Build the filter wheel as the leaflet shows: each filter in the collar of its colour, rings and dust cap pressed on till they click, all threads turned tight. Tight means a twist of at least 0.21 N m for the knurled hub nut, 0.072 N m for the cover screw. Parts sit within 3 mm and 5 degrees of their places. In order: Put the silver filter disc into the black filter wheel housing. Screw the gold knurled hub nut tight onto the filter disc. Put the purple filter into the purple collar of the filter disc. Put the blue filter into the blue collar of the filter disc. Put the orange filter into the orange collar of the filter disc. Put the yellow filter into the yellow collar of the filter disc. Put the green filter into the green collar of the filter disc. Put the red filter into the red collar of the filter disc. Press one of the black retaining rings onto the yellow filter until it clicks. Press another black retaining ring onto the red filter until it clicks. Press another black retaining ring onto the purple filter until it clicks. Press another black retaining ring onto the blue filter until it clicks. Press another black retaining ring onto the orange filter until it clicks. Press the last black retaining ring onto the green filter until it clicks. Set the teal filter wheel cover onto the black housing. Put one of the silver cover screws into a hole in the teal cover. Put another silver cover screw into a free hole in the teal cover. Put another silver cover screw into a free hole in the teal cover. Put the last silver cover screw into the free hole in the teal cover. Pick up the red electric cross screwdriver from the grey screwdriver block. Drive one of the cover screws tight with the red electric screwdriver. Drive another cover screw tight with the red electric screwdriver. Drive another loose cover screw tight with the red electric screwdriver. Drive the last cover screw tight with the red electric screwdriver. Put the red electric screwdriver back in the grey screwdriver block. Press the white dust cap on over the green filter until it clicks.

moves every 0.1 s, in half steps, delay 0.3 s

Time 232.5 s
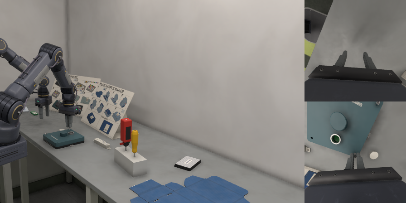C514 R382654689500600500407500537008e376541631 L335649721500600500531500595050e282540692

hold
hold
hold
R500500498502502500510
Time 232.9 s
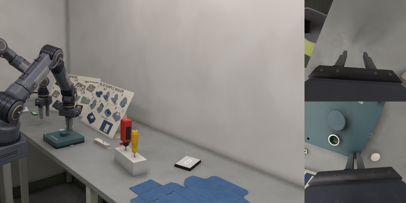C514 R382657689500600500407500538008e376543633 L335649721500600500531500595050e282540692

hold
R500498498500500500500
hold
hold
hold
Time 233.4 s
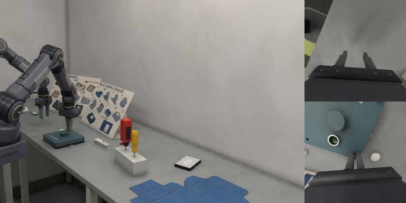C514 R382657689500600500408500538008e377543633 L335649721500600500531500595050e282540692

hold
hold
hold
hold
R498492498
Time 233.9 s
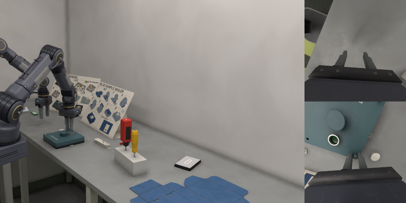C514 R382657689500600500407500538018e377543633 L335649721500600500531500595050e282540692

R498480498
R513466488500500500504
R534458473
R561462456
R577478445
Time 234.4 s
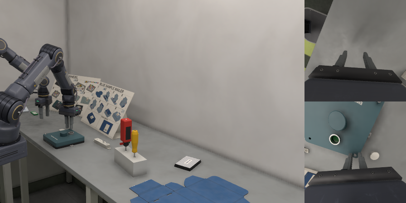C514 R382654689500600500407500538018e376542632 L335649721500600500531500595050e282540692

R587490439
R591496438
R589498437
R589498437
